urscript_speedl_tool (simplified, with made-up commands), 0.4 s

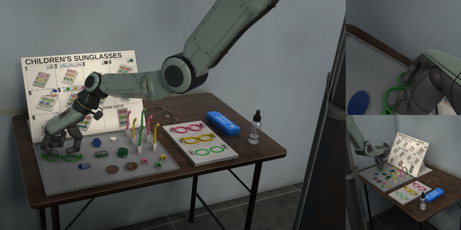R -320 704 1132, 0 100 0, -97 0 -26, 9, tips 22 36 128, 24 77 130, 8 52 89, -13 48 80. Base. Camera 722, 3 43 90, 100 -6 0

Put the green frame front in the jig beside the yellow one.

speedl(in_tool([0.004, -0.010, -0.037, 0.00, 0.00, 0.68]), a=5)
rq_move(194)
set_thumb([-0.002, -0.026, 0.002])
set_index([-0.005, 0.026, 0.000])
set_middle([0.000, 0.000, 0.000])
set_ring([0.000, 0.000, 0.000])
set_base([0.000, 0.000, 0.000])
